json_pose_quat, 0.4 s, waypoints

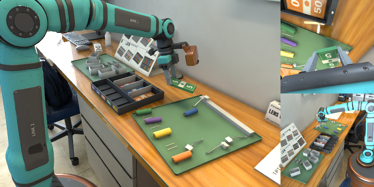R 669 172 129, 17 -21 -96, 77 64 -1, 57. Camera 199 -577 561, 34 80 -50, 92 -39 0
{"arm": {"position": [0.669, 0.172, 0.129], "rotation": [0.120, 0.421, 0.897, -0.060], "gripper": 0.057}}

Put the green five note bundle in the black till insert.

{"arm": {"position": [0.580, 0.309, 0.127], "rotation": [0.066, 0.175, 0.982, -0.014], "gripper": 0.047}}
